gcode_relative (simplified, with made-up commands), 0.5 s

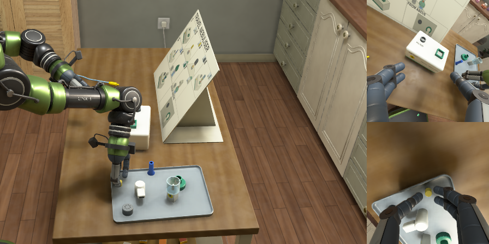R 449 -280 36, 0 0 -100, 71 71 0, 21, tips 0 -19 146, 12 19 147, -12 19 147. L 506 -24 152, 56 -43 -71, -27 -90 34, 90, tips 0 54 146, 12 -53 146, -12 -53 146. Base. Camera -55 -1148 980, 52 62 -59, 79 -61 6

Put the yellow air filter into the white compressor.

T1 G91 G1 X0.0 Y0.1 Z-6.6 A0.0 B0.0 C0.0 S0.0
T1 M100 (thumb) 0.0 8.5 0.1
T1 M100 (index) 0.0 -6.6 0.1
T1 M100 (middle) 0.0 -6.6 0.1
T2 G91 G1 X0.0 Y0.0 Z0.0 A0.0 B0.0 C0.0 S89.9
